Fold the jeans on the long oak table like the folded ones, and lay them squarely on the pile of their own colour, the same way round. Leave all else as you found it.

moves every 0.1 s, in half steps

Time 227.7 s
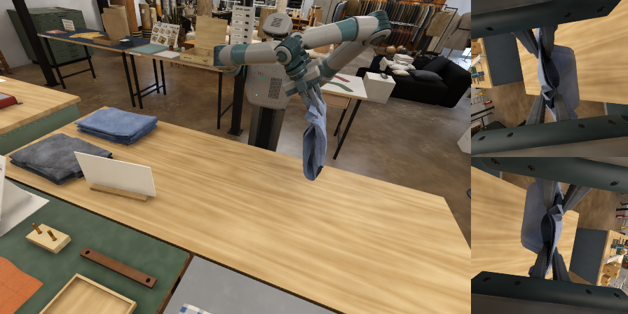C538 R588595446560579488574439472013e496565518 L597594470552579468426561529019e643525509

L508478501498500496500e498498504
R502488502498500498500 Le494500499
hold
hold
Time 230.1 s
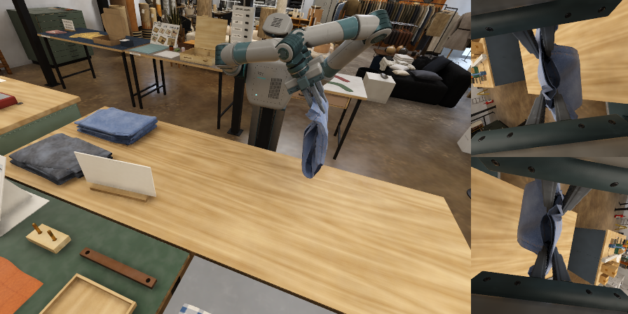C538 R589592446561578487573438472013e497565518 L598592469553579468426561529019e644524510

hold
hold
hold
hold
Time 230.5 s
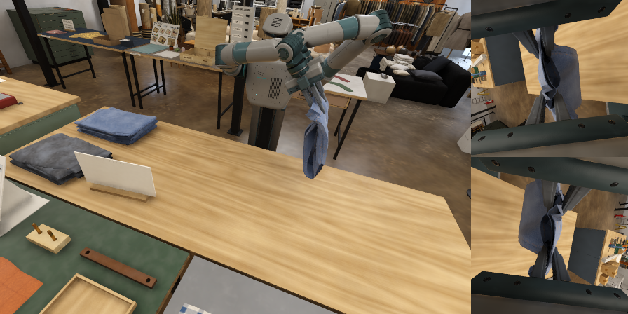C538 R589592446561578487573438472013e497565518 L598592469553579468426561529019e644524510

hold
hold
hold
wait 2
B500497500
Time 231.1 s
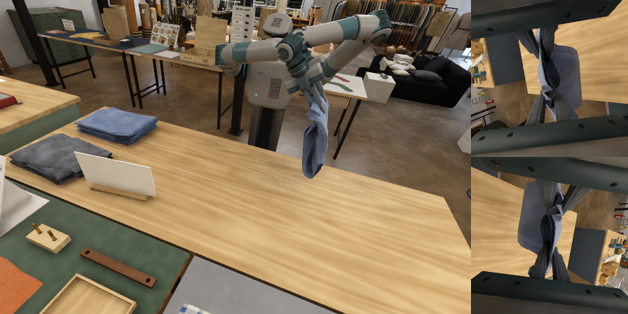C538 R589592446561578487573438472013e497565518 L598592469553579468426561529019e644524510

B500493500
B499488500
B499483500
B499478500
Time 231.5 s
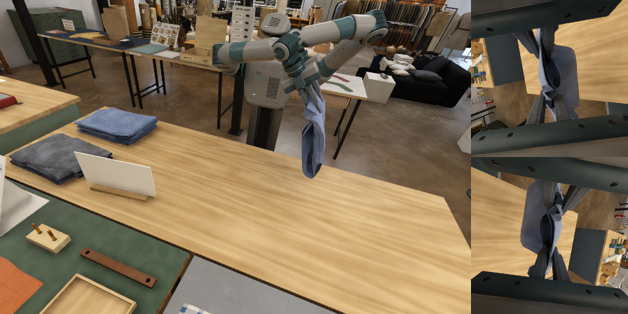C538 R585592447561578487574438472013e492565520 L594592471553579468426561529019e639524512

B499474500
L498494504 B498469500
B498464499
B498460499
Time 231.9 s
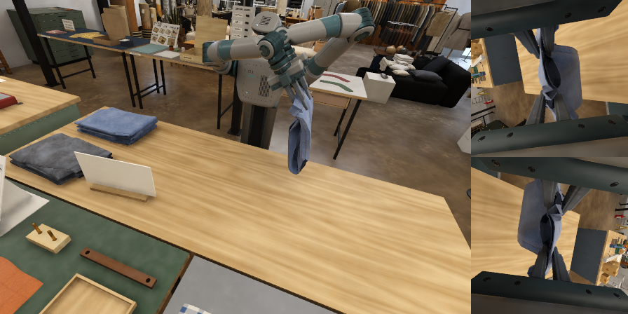C538 R572592452561578487574438472013e479565525 L581592476553579468426561529019e626524516

B498456500
B498452500
B498449500
B497445499
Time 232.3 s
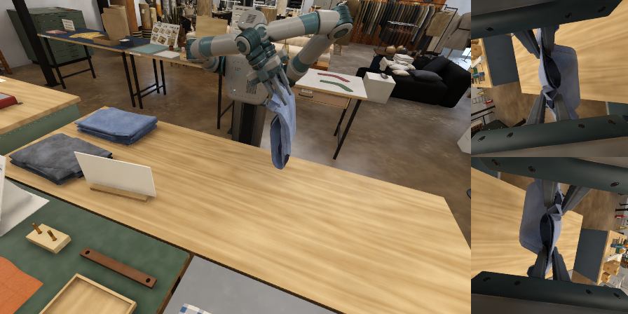C538 R552592460561578487573438472013e460565533 L562592484553579468426561529019e607524524

B497442499
B497439500
B497436500
B497434499
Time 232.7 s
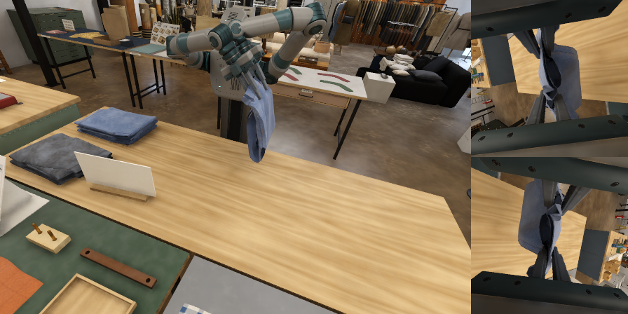C538 R527592470561578487573438472013e435565543 L537592494553579468426561529019e582524534

B497432499
B497430499
B496428500
B496427500
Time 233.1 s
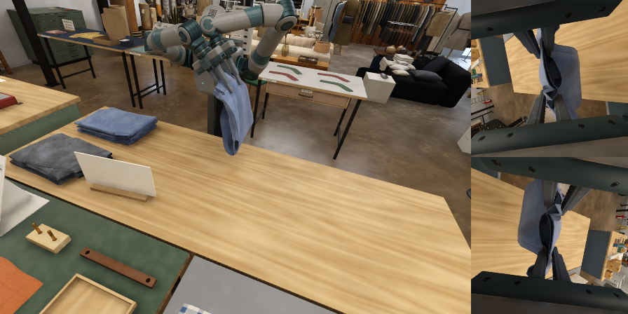C538 R498592481561578487573438472013e407565555 L508592505553579468427561529019e554524545

B496426499
B497426499
B497426499
B497426499
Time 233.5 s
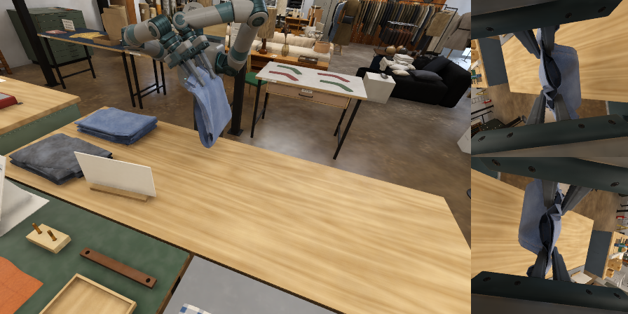C538 R468592494561578487573438472013e376565567 L477592518553578468427561529019e523524557

B496427500
B496428500
B496429499
B497430499
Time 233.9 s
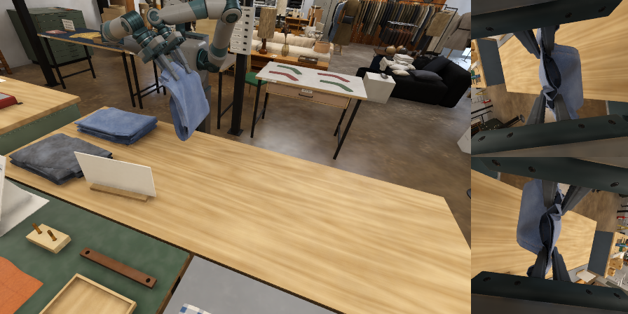C538 R438592506561578487573438471013e347565579 L447592530553579468427561529019e494524570

B497432500
L498496502498500496500 B497434500
B497436499
R499496506500500500500 B497439499
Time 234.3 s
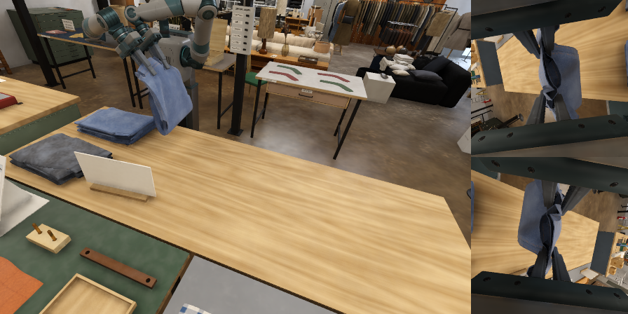C538 R410592517561578487573438471013e319565590 L420592541553578468427562529019e466524580

R499496506 B497442500
B497445500
B498449499
B498453499
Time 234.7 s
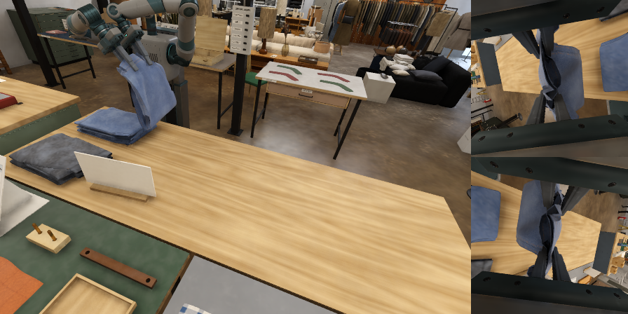C538 R388592527561578487573438471013e297565600 L397592550554578467427562529019e443524590

B498457500
B498461500
B498465500
B498469500
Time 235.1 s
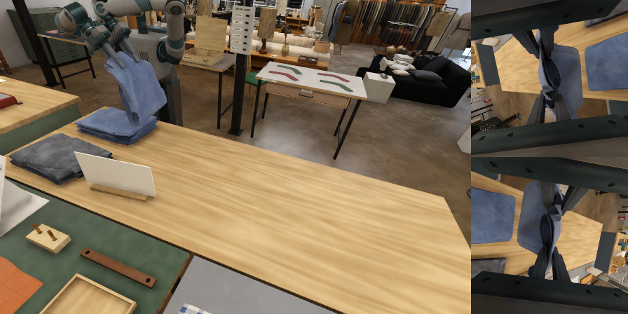C538 R371592533561578487573438471013e281565607 L381592557554578468427562529019e427524596

B499474500
B499479500
B499484500
R502498502 B500489500
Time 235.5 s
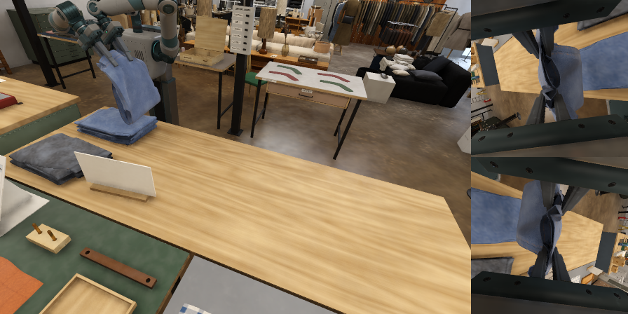C538 R362592537561578487573438471013e272565611 L372592561554578467427562529019e418524600

B500494500
hold
hold
hold
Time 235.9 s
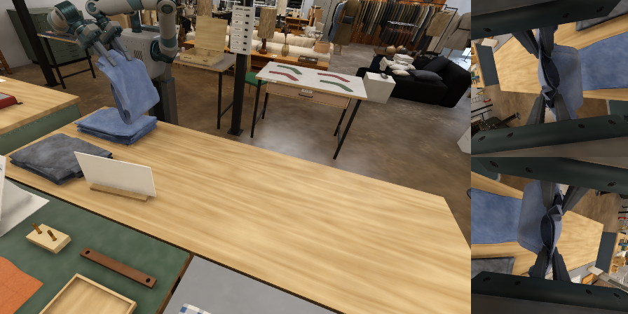C538 R361592537561578487573438471013e270565611 L371592561554578468427562529019e416524601

hold
hold
hold
hold
